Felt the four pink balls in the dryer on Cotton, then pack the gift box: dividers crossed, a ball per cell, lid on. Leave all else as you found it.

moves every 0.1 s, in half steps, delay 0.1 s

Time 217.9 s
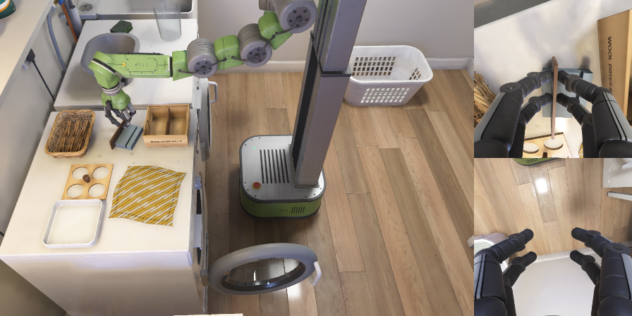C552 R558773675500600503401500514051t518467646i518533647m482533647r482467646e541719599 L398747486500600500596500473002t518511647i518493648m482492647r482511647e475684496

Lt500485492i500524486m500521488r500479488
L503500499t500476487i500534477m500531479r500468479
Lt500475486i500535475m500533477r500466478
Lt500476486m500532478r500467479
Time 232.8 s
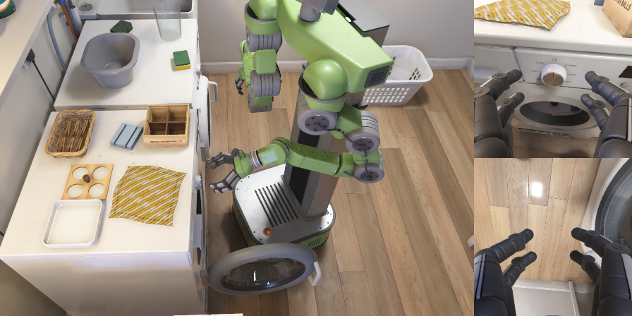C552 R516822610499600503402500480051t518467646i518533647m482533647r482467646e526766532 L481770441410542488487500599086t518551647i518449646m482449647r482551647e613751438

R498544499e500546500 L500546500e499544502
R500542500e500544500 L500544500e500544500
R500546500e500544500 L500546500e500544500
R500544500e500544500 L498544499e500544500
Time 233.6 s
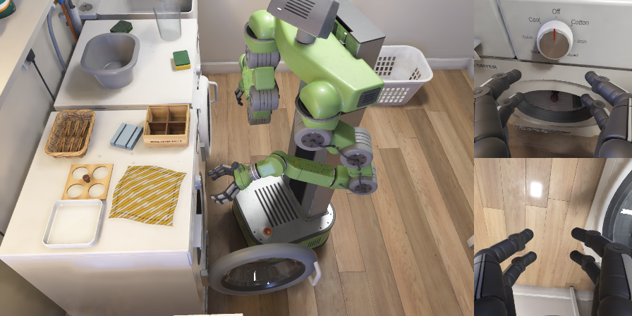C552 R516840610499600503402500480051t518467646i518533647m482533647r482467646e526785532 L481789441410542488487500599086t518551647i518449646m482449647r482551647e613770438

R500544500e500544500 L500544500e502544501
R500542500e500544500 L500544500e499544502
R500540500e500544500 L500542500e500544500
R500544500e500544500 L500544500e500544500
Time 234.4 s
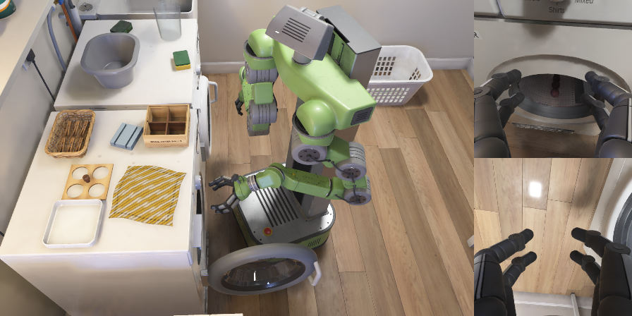C552 R516860610499600503402500480051t518467646i518533647m482533647r482467646e526806532 L481808441410542488487500599086t518551647i518449646m482449647r482551647e613791438

R500542500e500542500 L500544500e500542500
R500540500e500542500 L500542500e500542500
R500536500e500542500 L500536500e500542500
R501532498e500540500 L500532500e499542502
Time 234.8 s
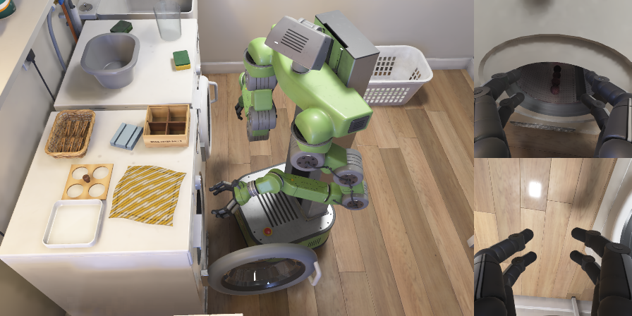C552 R516867610499600503402500480051t518467646i518533647m482533647r482467646e526812532 L481816441410542488487500599086t518551647i518449646m482449647r482551647e613797438

R500524500e500532500 L500524500e499534502
R500518500e500522500 L500518500e500522500
R500510500e500512500 L500510500e500510500
hold
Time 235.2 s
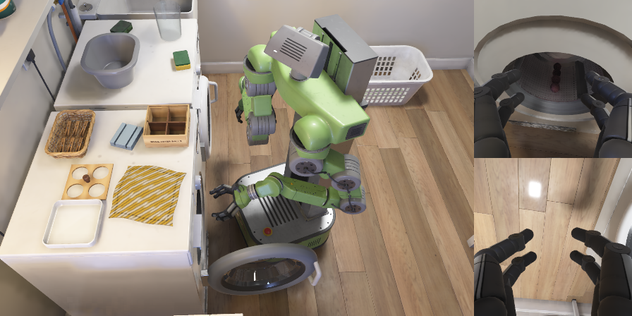C552 R516873610499600503402500480051t518467646i518533647m482533647r482467646e526820532 L481822441410542488487500599086t518551647i518449646m482449647r482551647e613805438

hold
hold
R500506500 L499506497
R500514500e500512500 L498514499e499514502
R500526500e500526500 L500526500e500528500
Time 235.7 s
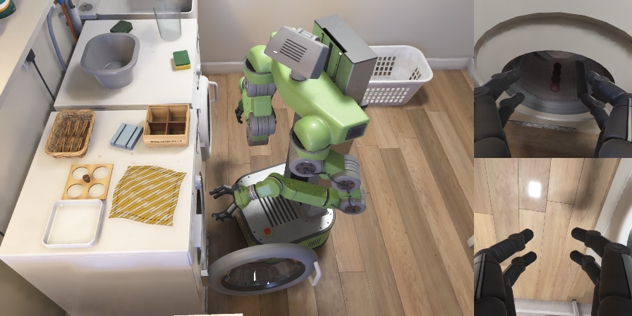C552 R516874610499600503402500480051t518467646i518533647m482533647r482467646e526820532 L481822441410542488487500599086t518551647i518449646m482449647r482551647e613805438

R500538500e500538500 L500538500e501538498
R500546500e500540500 L500546500e500538500
R500550500e501542498 L500550500e500538500
R498546499e501542498 L500546500e500540500
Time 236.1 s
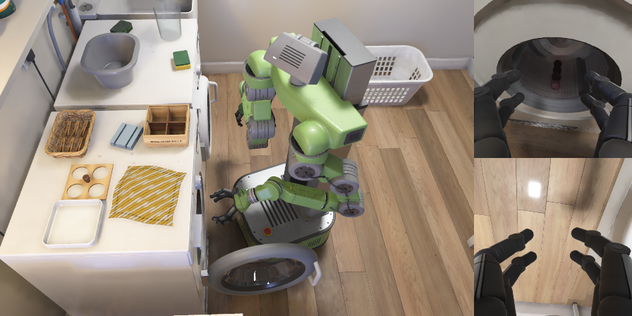C552 R516882610499600503402500480051t518467646i518533647m482533647r482467646e526829532 L481831441410542488487500599086t518551647i518449646m482449647r482551647e613813438

R498540499e500542500 L500542500e500542500
R500540500e500542500 L500540500e500542500
R500542500e500542500 L500542500e500542500
R500540500e500540500 L500542500e500542500
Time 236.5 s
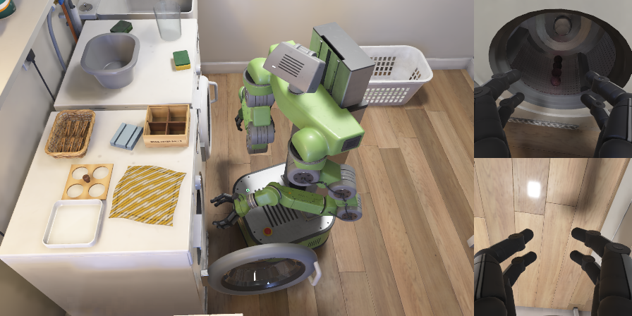C552 R516890610499600503402500480051t518467646i518533647m482533647r482467646e526835532 L481839441410542488487500599086t518551647i518449646m482449647r482551647e613820438

R500538500e500540500 L500540500e500542500
R501540498e500540500 L500540500e500540500
R500540500e500540500 L500540500e500540500
R500542500e500540500 L500542500e500540500
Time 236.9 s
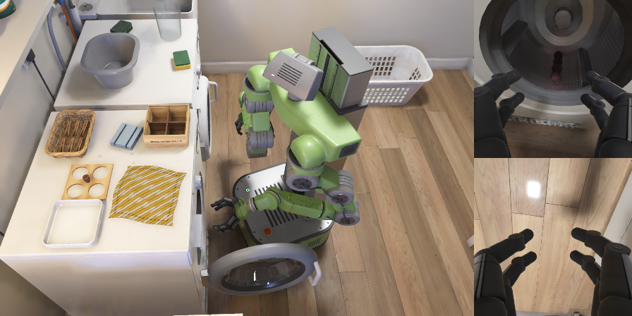C552 R516899610499600503402500480051t518467646i518533647m482533647r482467646e526844532 L481847441410542488487500599086t518551647i518449646m482449647r482551647e613829438

R500538500e500540500 L498538499e499540502
R500538500e500540500 L498538499e499540502
R500538500e500540500 L500538500e500540500
R500540500e500540500 L500540500e501540498
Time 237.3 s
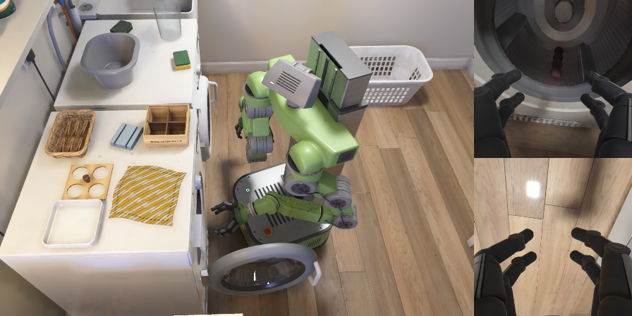C552 R516907610499600503402500480051t518467646i518533647m482533647r482467646e526852532 L481856441410542488487500599086t518551647i518449646m482449647r482551647e613837438

R500538500e500540500 L500540500e500540500
R500540500e500540500 L500540500e500540500
R500538500e500540500 L500538500e500540500
R500532500e500538500 L500532500e500538500
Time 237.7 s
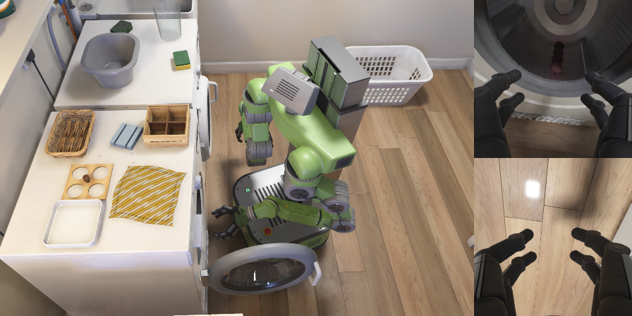C552 R516915610499600503402500480051t518467646i518533647m482533647r482467646e526860532 L481864441410542488487500599086t518551647i518449646m482449647r482551647e613845438

R500520500e500530500 L500520500e500532500
hold
hold
hold
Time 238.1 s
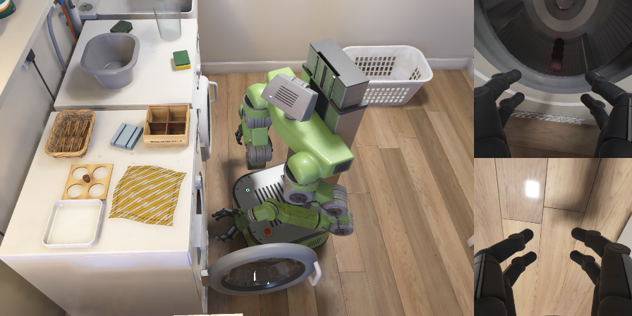C552 R516920610499600503402500480051t518467646i518533647m482533647r482467646e526866532 L481869441410542488487500599086t518551647i518449646m482449647r482551647e613852438

hold
hold
L482506499499502497500
L460512498501504494500e454540532
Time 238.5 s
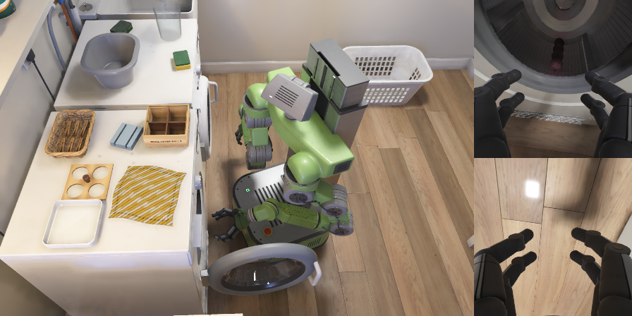C552 R516920610499600503402500480051t518467646i518533647m482533647r482467646e525866532 L481869441410542489488501599086t518551647i518449646m482449647r482551647e613851438

L430518494500506491500e416558542
L407522493502508488500e385564536
L396526493502508488500
L396532493501508487500
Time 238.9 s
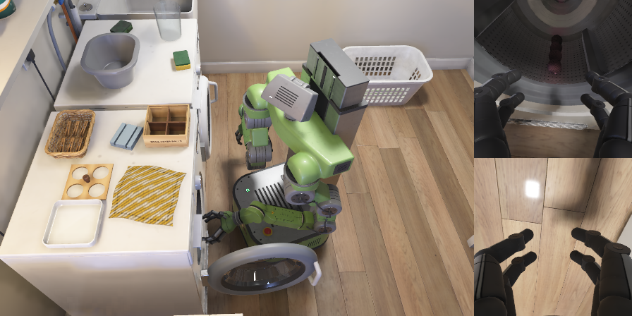C552 R516920610499600503402500480051t518467646i518533647m482533647r482467646e525867532 L465873440413548493492500600086t518551647i518449646m482449647r482551647e597862445

L396538493501508487500
L398544493502506488500
L402552495501502489500
L406558495500500491500
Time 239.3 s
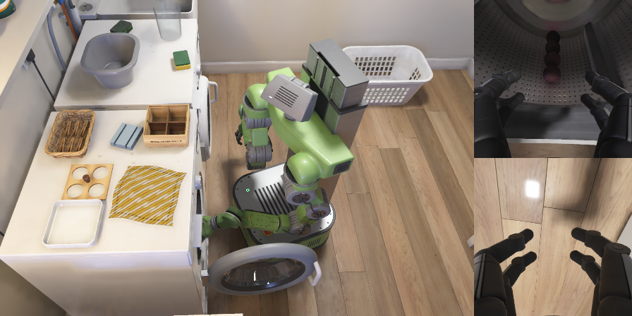C552 R516920610499600503402500480051t518467646i518533647m482533647r482467646e525867532 L441883438418557497497500600086t518551647i518449646m482449647r482551647e566869445

L409560494500500491500
L413558494499500493500
L433548496500500496500
L454534499500500496500
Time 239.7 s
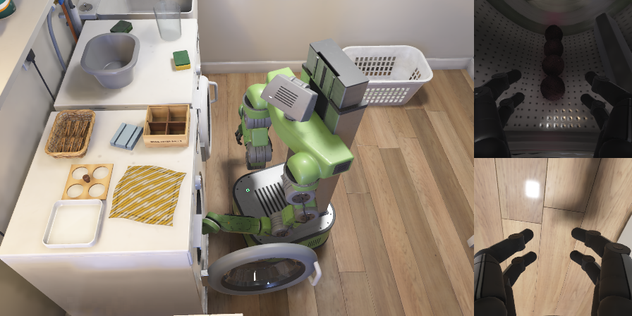C552 R516920610499600503402500480051t518467646i518533647m482533647r482467646e525867532 L423894437421561498497500600086t518551647i518449646m482449647r482551647e549870444

L479518500
hold
hold
L500500500
L498502499t500496500i500503500m500503500r500498500
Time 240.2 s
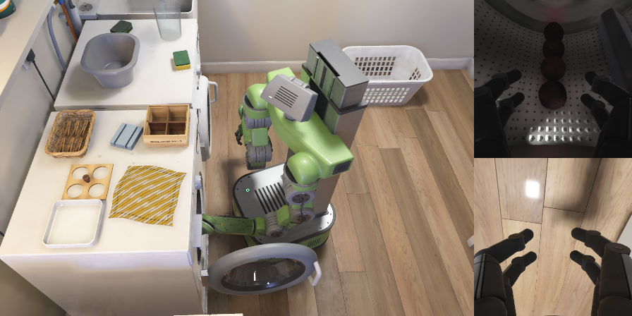C552 R516920610499600503402500480051t518467646i518533647m482533647r482467646e525867532 L421896437421562497497500600086t518551647i518449646m482449647r482551647e546869444

L496510500t500490500i500509500m500509500r500492500
L491522500t500487500i500512500m500512500r500488500
L484534500t500491500i500512500m500512500r500488500
L479540500t500495500i500512500m500512500r500488500
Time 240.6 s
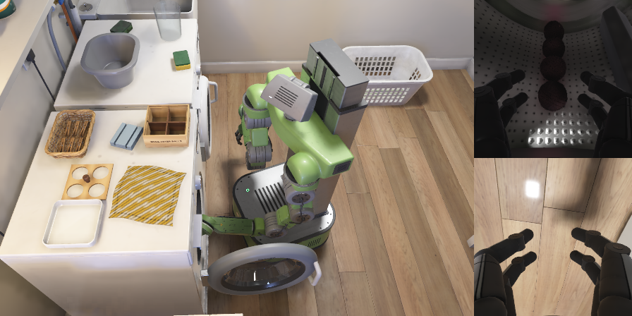C552 R516920610499600503402500480051t518467646i518533647m482533647r482467646e525867532 L419899437421562497497500600070t518542647i518456646m482456647r482544647e545870444

L481536501t500494500i500512500m500512500r500488500
L487528499t500489500i500510500m500506500r500490500
L494516499t500494500i500505500m500501500r500495500
L500512500t500495500i500503500r500500499
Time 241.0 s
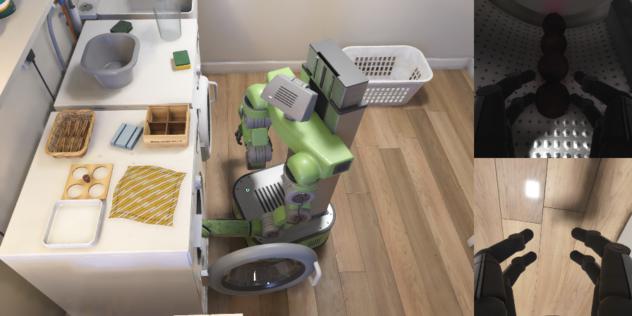C552 R516920610499600503402500480051t518467646i518533647m482533647r482467646e525867532 L415905437421561497497500600047t518533647i518470647m482467647r482533647e541870444

Lt500498499i500504499m500505499r500495499
Lt500492498i500512497m500514497r500486497
Lt500487496i500520494m500523494r500477494
Lt500486496i500521493m500527493r500473493
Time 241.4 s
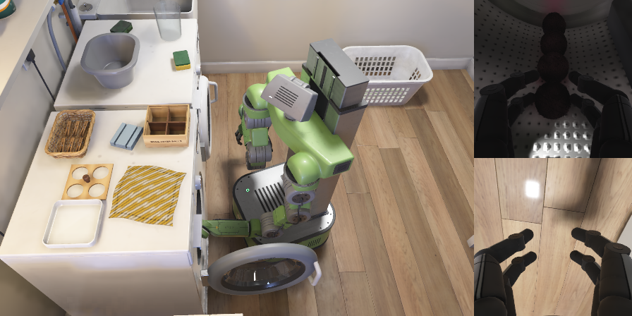C552 R516920610499600503402500480051t518467646i518533647m482533647r482467646e525867532 L415906437421561497497500600035t518527646i518476646m482467646r482532646e541870444

Lt500493498i500511496m500523494r500476494
Lt500510504i500484505m500505501r500495501
Lt500512504m500505501r500495501
Lt500510503m500506501
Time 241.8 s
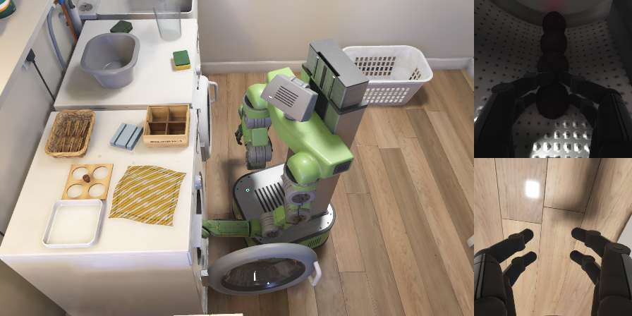C552 R516920610499600503402500480051t518467646i518533647m482533647r482467646e525867532 L415907437421562497497500600020t518521645i518485644m482469647r482531647e541870444

Lm500507500r500493500
L503502499m500508499r500493499
L503488499m500509499r500492499
L502468501m500509498r500492498
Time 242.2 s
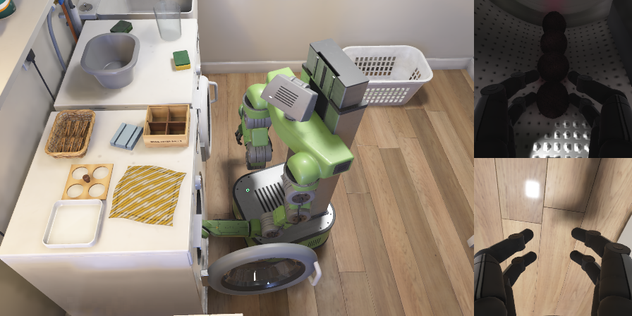C552 R516920610499600503402500480051t518467646i518533647m482533647r482467646e525867532 L415907437421562497497500600037t518527647i518474646m482469648r482530648e541870444

L511436504501498503500m500509498r500491498
L529414510m500510498
L554410515499496502500m500510497r500490497
L574418519500494504500
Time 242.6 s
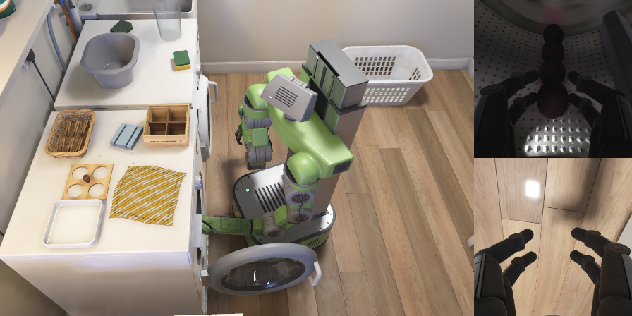C552 R516920610499600503402500480051t518467646i518533647m482533647r482467646e525867532 L418896438421561497496500600037t518527647i518474647m482470648r482530648e543869444

L588426520500494504500m500511497r500489497
L589428521500494504500m500511497
L588428523500496504500r500489497e571496501
L587428524500500504500m500511497r500488497e568496497
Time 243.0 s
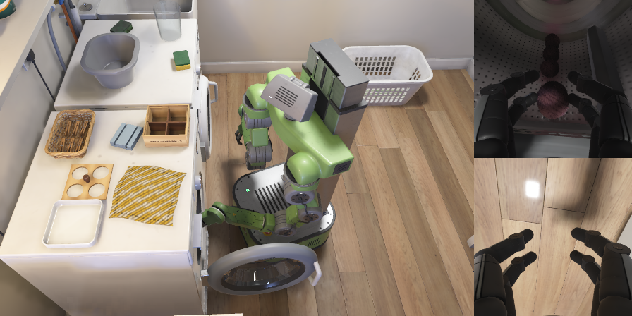C552 R516920610499600503402500480051t518467646i518533647m482533647r482467646e525867532 L437878443419558493491500600037t518527647i518474647m482471647r482529647e561868445

L587428529500510504500m500511497e567490495
L585430532500520504500m500512497r500488497e565486495
L578434533501530503500r500487497
L569442532501536503500
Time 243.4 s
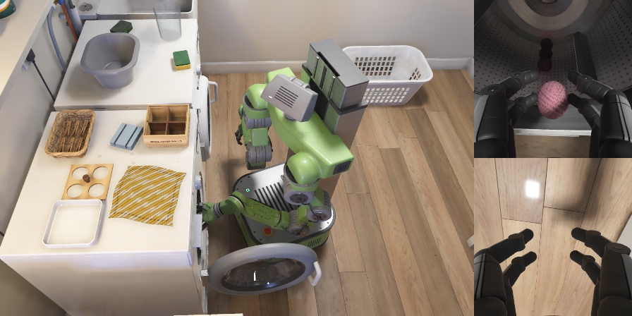C552 R516920610499600503402500480051t518467646i518533647m482533647r482467646e525867532 L452864448417556498498500600037t518527647i518474647m482472647r482529647e572866444

L562446533501540503500m500512497r500487497
L558448535502540504500r500487497
L553446540503540506500m500513497r500487497
L550444545503540506500r500487497
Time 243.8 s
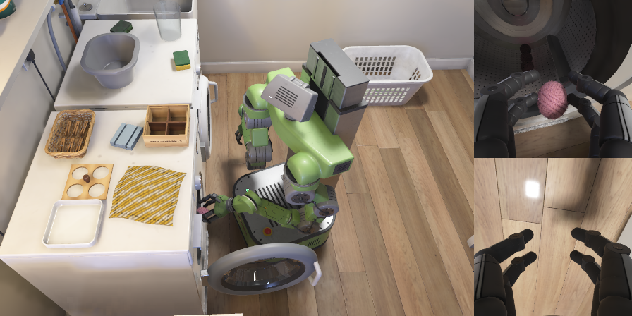C552 R516920610499600503402500480051t518467646i518533647m482533647r482467646e525867532 L467852457419553523527500596038t518527647i518474647m482472647r482528647e581862447

L544440555506540510500
L539434564508538514500r500487497
L533428567510536515500e487496499
L525420569512532516500m500513496e470498492
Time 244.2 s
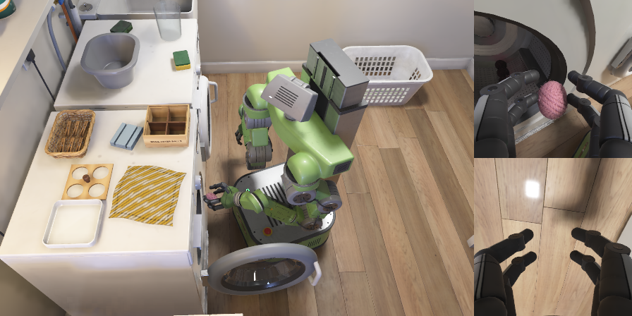C552 R516920610499600503402500480051t518467646i518533647m482533647r482467646e525867532 L475840467423547543549500587038t518527647i518474647m482472647r482527647e582860448

L518408561510528515500r500487497e449494489
L514398547507524511500
L508392530505520507500m500513497
L504388516503514502500
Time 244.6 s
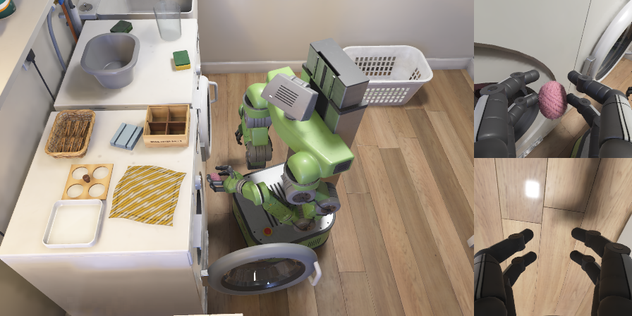C552 R516920610499600503402500480051t518467646i518533647m482533647r482467646e525866532 L479822480429536561565500576038t518527647i518474647m482473646r482527647e573858446

L501384507502512501500
Re500502500 L500384504502510501500e399434488
L500386504501510503500
L500390504501508503500e374434483
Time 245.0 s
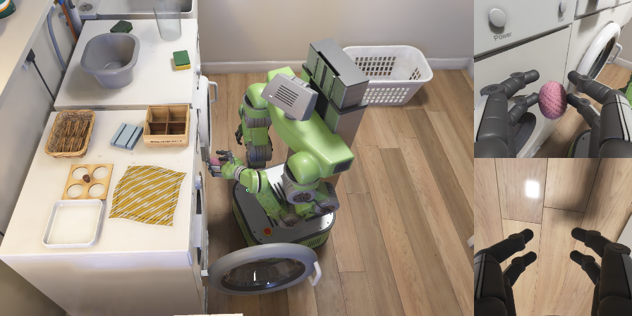C552 R516920610499600503402500480051t518467646i518533647m482533647r482467646e525866532 L480798483435535568572500569038t518527647i518474647m482473646r482527647e554846444

L501390505500508500500e355432480
Re500502500 L498386503500508500500e361414478
Re500502500 L500382504502510501500e391398481
L501384505502510501500
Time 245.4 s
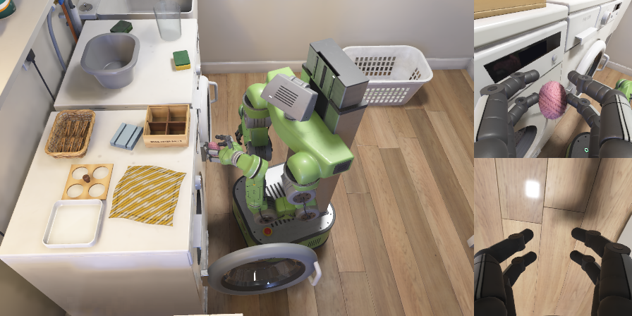C552 R516920610499600503402500480051t518467646i518533647m482533647r482467646e525867532 L479772484440535572577500564038t518527647i518474647m482473646r482527647e522824439

L501384505501508503500
L501382505501508503500
L497384505500508500500r500488497
L489384507500506500500m500512498
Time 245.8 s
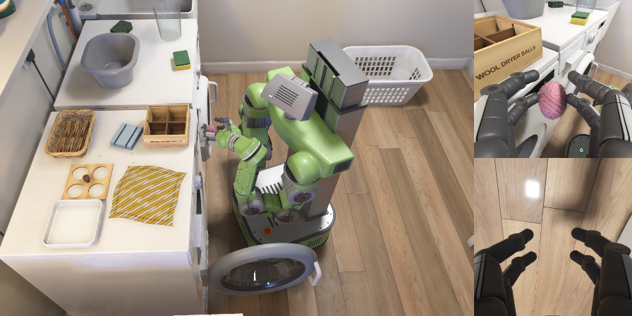C552 R516920610499600503402500480051t518467646i518533647m482533647r482467646e525867532 L479749485445536576581500559038t518527647i518474647m482473646r482527647e513800438

L465394512497504498500
L438410515492498493500
L415438520487492490500
L400466521485488489500m500511497
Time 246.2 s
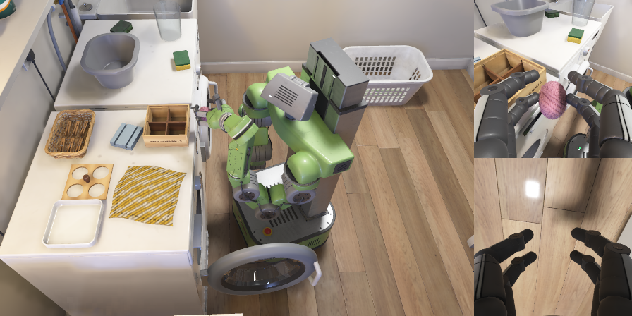C552 R516920610499600503402500480051t518467646i518533647m482533647r482467646e525867532 L472730487449541575582499557038t518527647i518474647m482474647r482527647e510781440

L390490523484484488500r500489497
L387504521483482486500
L387508521482482487500
L390510520484482488500
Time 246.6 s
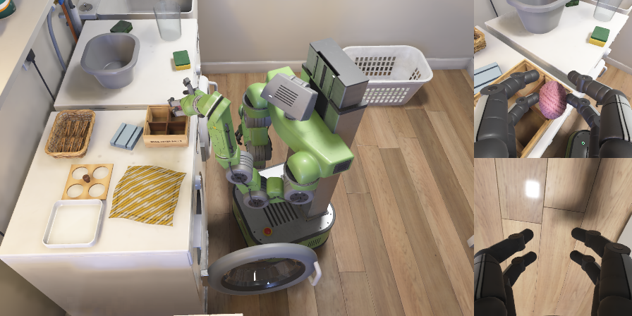C552 R516920610499600503402500480051t518467646i518533647m482533647r482467646e525867532 L450727491447555565577498564038t518527647i518474647m482474647r482527647e504766449

L407510518484486491500m500510497
Re500502500 L430508513490488494500e497458521
Re500504500 L459504507495492497500e507472511
L483500502
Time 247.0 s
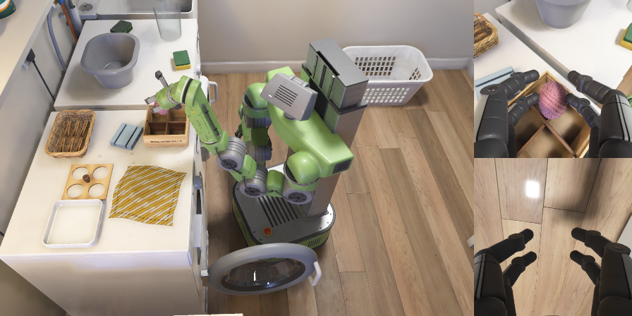C552 R516920610499600503402500480051t518467646i518533647m482533647r482467646e525867532 L431729495447567553570499571038t518527647i518474647m482474647r482527647e499755456

L496500500m500510497
hold
Lr500490497
L501500498
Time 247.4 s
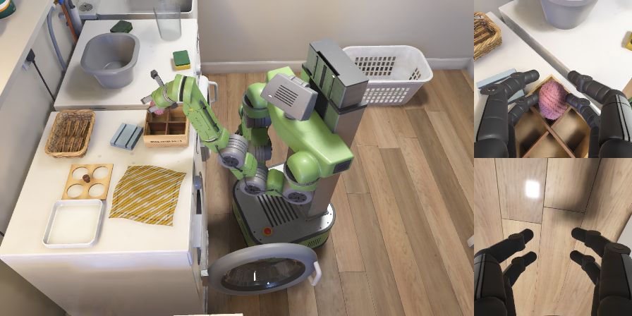C552 R516920610499600503402500480051t518467646i518533647m482533647r482467646e525868532 L429729495447567552569500572038t518527647i518474647m482474647r482526647e499754456

L499510497m500509497
L498522496
L497530498
L498532496e503528499
